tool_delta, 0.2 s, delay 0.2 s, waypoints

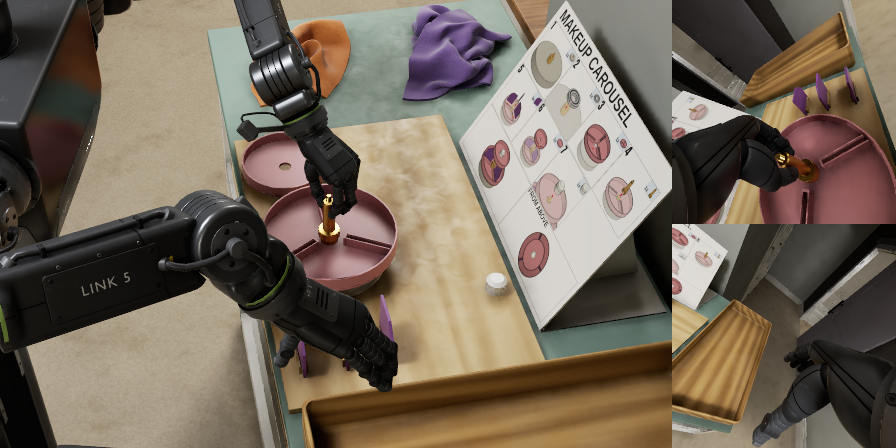R -3 827 652, 0 100 0, 100 0 -8, 81, tips 13 -10 103, 18 89 104, 3 90 105, -11 90 102, -24 88 86. L -11 1083 1137, 0 100 0, -76 0 65, 12, tips 13 -27 104, 20 -52 106, 5 -51 105, -8 -34 55, -18 -33 49. Base. Camera 1205, 0 70 71, 100 0 0

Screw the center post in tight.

R501500500500500500500 L499501500499500573488t502482493i498512496m499509496r500500497l500500497 B500500500
